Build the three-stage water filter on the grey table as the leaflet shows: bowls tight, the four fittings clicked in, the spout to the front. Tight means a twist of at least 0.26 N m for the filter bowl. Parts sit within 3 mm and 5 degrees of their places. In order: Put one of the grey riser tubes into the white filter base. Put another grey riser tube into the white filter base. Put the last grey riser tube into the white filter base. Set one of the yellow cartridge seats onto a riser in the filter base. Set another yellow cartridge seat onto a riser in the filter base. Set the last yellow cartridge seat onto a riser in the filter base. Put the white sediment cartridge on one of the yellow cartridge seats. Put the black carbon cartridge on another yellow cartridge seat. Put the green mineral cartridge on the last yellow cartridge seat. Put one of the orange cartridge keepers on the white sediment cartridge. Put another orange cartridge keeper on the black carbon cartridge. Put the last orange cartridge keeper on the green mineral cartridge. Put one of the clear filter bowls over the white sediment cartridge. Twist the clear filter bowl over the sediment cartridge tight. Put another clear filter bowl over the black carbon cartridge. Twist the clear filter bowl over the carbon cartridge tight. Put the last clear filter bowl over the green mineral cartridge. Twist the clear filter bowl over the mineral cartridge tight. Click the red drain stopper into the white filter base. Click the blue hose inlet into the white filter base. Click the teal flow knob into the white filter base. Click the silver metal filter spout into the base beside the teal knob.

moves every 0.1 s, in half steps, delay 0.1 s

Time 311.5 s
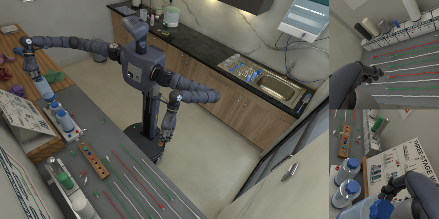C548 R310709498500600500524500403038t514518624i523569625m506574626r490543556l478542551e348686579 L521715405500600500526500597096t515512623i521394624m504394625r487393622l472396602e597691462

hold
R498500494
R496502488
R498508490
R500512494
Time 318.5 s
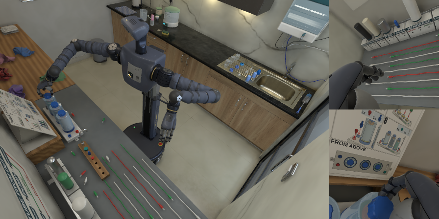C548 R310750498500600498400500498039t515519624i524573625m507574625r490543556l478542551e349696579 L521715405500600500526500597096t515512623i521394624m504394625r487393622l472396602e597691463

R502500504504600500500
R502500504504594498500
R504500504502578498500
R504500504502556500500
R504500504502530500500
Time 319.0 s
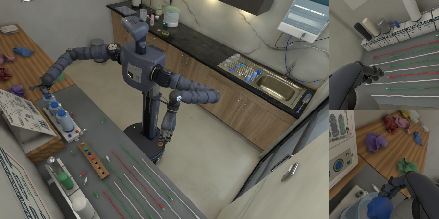C548 R310750498499600499427500569039t516519624i524572625m507574625r490543556l478542551e347702559 L521715404500600500526500597096t515512623i521394624m504394625r487393622l472396602e597691463

Rt500531491
hold
hold
R502498502500500500500
hold
hold
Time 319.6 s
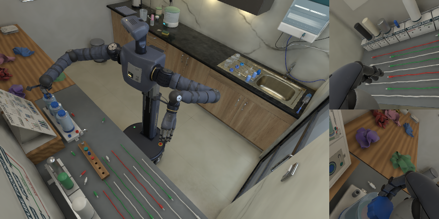C548 R310750498499600499431500572039t516519624i524572625m507574625r490543556l478542551e347702558 L521715405500600500526500597096t515512623i521394624m504394625r487393622l472396602e597691463

hold
R502498502500500500500
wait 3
R502500502502496498500t499527493i498486497m499485496
R504500502502490498500t499511498i499494499m500494499
R504500504502488498500t500499500i500501500m500501500
R504500504502484498500t500498500i500502500m500502500
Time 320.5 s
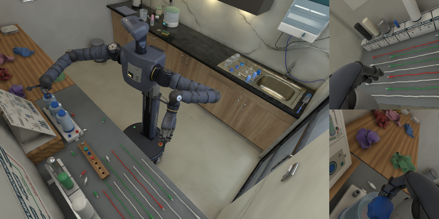C548 R310750498500600500428500569041t517518625i524573626m507574626r490543556l478542551e347702559 L521715405500600500526500597096t515512623i521394624m504394625r487393622l472396602e597691463

R504500502500466500500t499498500i500503500m500503500
R502500502500446500500t499497500i500503500m500504500
R500500502500426500500t499492500i500508500m500507500r500498504l500499503
R500500500500410500500t499494500i500506500m500505500r500499503
R500500500500404500500t499497500r500498507l501498506
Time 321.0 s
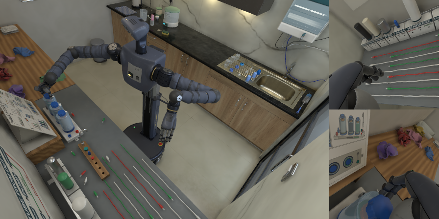C548 R310751498500600500404500528054t516512625i524580626m507581626r490542558l478541552e348699573 L521715405500600500526500597096t515512623i521394624m504394625r487393622l472396602e597691463

R500500500498402498500l500499503
R502500500498402498500t500501500r500500504
R502498500498404500500t500501500r500500502l500500502
R500498500498412500500r500500502
R498498500498420500500
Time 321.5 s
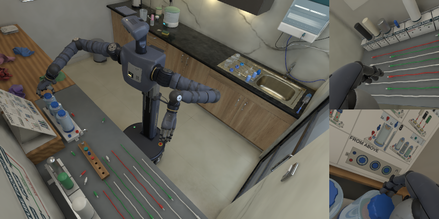C548 R311751498500600501424501435056t515511625i524582626m507582626r490541565l478540557e353693590 L521715405500600500526500597096t515512623i521394624m504394625r487393622l472396602e597691463

R498498500498424500500r500499501l500500502
R498500500498428500500
R498500500498428500500r500500501l501500501
R498498500498424500500e490504478
R498498500500422500500
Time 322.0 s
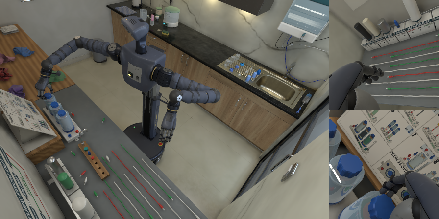C548 R311751498500600501477501403056t515511625i524582626m507582626r490540566l479539559e352693589 L521715405500600500526500597096t515512623i521394624m504394625r487393622l472396602e597691463

R498498498500418500500
R502502498500410500500
R500502498500404500500
R500500500500402500500
R502498500500408500500
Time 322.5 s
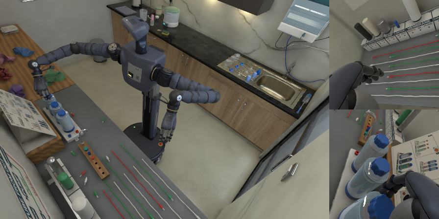C548 R310751498500600500557500418056t515511625i524582626m507582626r490540566l479540559e347699569 L521715405500600500526500597096t515512623i521394624m504394625r487393622l472396602e597691463

R502498498502424500500
R500500500502446500500
R500500502502472500500
hold
hold
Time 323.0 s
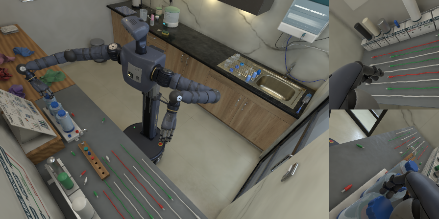C548 R311750498501600499590499457056t515511625i524582626m507582626r490540566l479540559e347699553 L521715404500600500526500597096t515512623i521394624m504394625r487393622l472396602e597691462

hold
hold
hold
R500500498
R498502498
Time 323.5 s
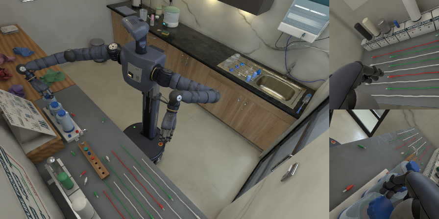C548 R311750498500600500590500457056t515511625i524582626m507582626r490540566l479540559e347699553 L521715405500600500526500597096t515512623i521394624m504394625r487393622l472396602e597691462

hold
R500500500
hold
Rt500502500i499498500m500497500
R500500502500502500500t500505500i499495500m500494500
R500500502500504500500
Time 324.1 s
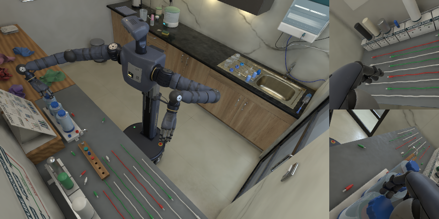C548 R310751498500600500590500456052t515513625i523580626m506580626r490540566l479540559e347699553 L521715405500600500526500597096t515512623i521394624m504394625r487393622l472396602e597691462

R500500500500506500500t500504500i500495500m500494500
R500500500500508500500t500504500i500494500m500494500e498494510
R500500500500508500500t500504500i500494500m500494500
R500498500500510500500t500499500i500494500m500499500
R500500500500524500500t500509499i500495499m500494498r500500499
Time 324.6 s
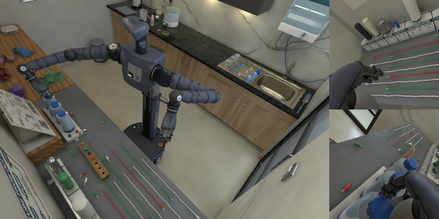C548 R311751498500600500585500448043t515515625i524573626m507574626r490540566l479540559e347699556 L521715405500600500526500597096t515512623i521394624m504394625r487393622l472396602e597691463

R498500502500544500500t502522496i499491498m499489496r500500497l500500498
R498500502500568500500t504534491i498486496m499484494
R500500502500588502500i498485496r500500497l500500497
R500500502500596502500t504533490i498483495m500483494r500500497
R500500502498596500500r500500497l501501498e520468592
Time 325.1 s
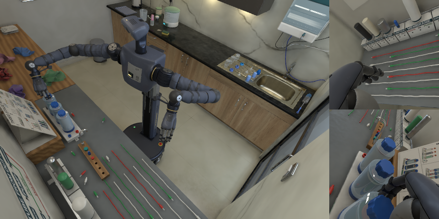C548 R310751498500600501528501404039t514518624i524573625m506573625r490540562l479540556e349698578 L521715405500600500526500597096t515512623i521394624m504394625r487393622l472396602e597691463

R502500502498590500500t505532490r500500497l501501498
R502500502498582500500
R502500502498576500500i498483496m499482494r500500497l500500498
R502500502500574500500
R502500502500574500500r500501498l500500498
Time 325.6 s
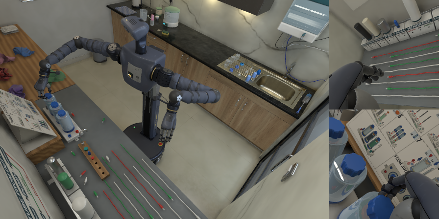C548 R310751498500600500461500408039t514519624i524573625m506573626r490540558l479540553e353692591 L521715405500600500526500597096t515512623i521394624m504394625r487393622l472396602e597691462

R502500502500574500500
R502500502502576500500
R502500500502580500500t506532491i497482496r499501499l500501499
R502500500502588500500
R502500500502594500500
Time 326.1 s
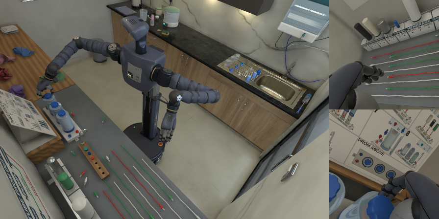C548 R310751498501600500405501467039t516519624i524573626m506573626r490542557l478541551e351694587 L521715405500600500526500597096t515512623i521394624m504394625r487393622l472396602e597691462

R502500500502598502500t504532491i498481495r500501499
R502500500502598502500e480520416
R502500498502598500500
R502500498502596500500
R502500498502582500500
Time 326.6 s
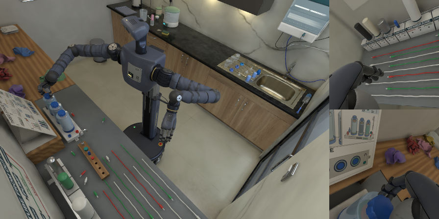C548 R310751498500600499412500548039t516518624i524573626m506572626r490542556l478542551e347700566 L521715405500600500526500597096t515512623i521394624m504394625r487393622l472396602e597691462

R502500498502562500500
R502498500502536500500
hold
hold
R502498498500498500500t502525494i498486497m500487496
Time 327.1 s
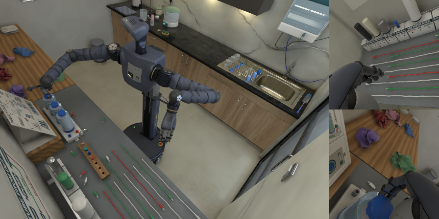C548 R310751498500600500430500571039t516518624i524573626m506572626r490542556l478542551e347702558 L521715405500600500526500597096t515512623i521394624m504394625r487393622l472396602e597691462

R502500498500494500500t500509499i499495499m500496499
R502500498500492500500t500499500i500501500m500501500
R502500498500486500500t500498500i500502500m500502500
R500500498500468500500t500497500i500503500m500503500
R500500500500448500500t500496500i500503500m500503500
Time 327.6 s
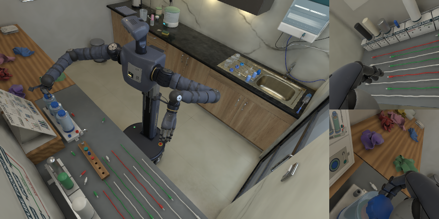C548 R310751498500600500417500556046t517515625i524577626m506576626r490542556l478542551e347702562 L521715405500600500526500597096t515512623i521394624m504394625r487393622l472396602e597691462

R500500500500426500500t499493500i500508500m500508500r500500503l500499501
R500500500500410500500t499496500i500506500m500508499r500499504l500498505
R500498502500404500500t499498500i500503500m500505499r500500505l500499504e514470588
R500498502498404500500m500501500r500500504l500499503
R500500502498402498500t499501500m500499500r500500503l500500502
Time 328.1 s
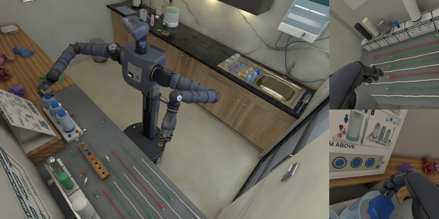C548 R311751498500600501404500473058t516510625i524583626m506584625r490542562l478540556e350696582 L521715405500600500526500597096t515512623i521394624m504394625r487393622l472396602e597690463

R500500502500404498500
R498498502498414500500r500500502l501500502
R498498500498422500500
R498498500498426500500l500500502
R496498500498428500500r500499501
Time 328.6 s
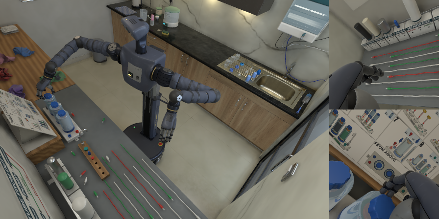C548 R311751498500600501445501416056t515511625i524583626m506583625r490542564l479540558e353692592 L521715405500600500526500597096t515512623i521394624m504394625r487393622l472396602e597691463

R496500502498428500500l500500501
R498500502498426498500r500499501
R500500500500424500500r500499501
R500500498500420500500e484516452
R500500498500412500500
